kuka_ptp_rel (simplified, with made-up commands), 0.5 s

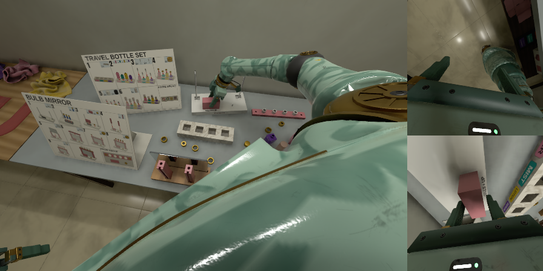R joints 59 52 -81 62 116 -60 138, 518 -387 77, 19 30 -93, -85 53 0, 50. L joints -38 81 18 131 96 -91 66, 271 398 187, 0 -1 -100, 0 -100 1, 110. Torso joints 438. Base. Head -35 60. Camera 91 -38 658, 41 -29 -87, -57 -82 0

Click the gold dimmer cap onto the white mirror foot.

R: PTP_REL {A1 2.54, A2 10.62, A3 -1.46, A4 18.51, A5 -5.27, A6 -2.97, A7 7.10}
L: PTP_REL {A1 -0.07, A2 -0.13, A3 0.13, A4 0.09, A5 -0.01, A6 -0.16, A7 0.06}
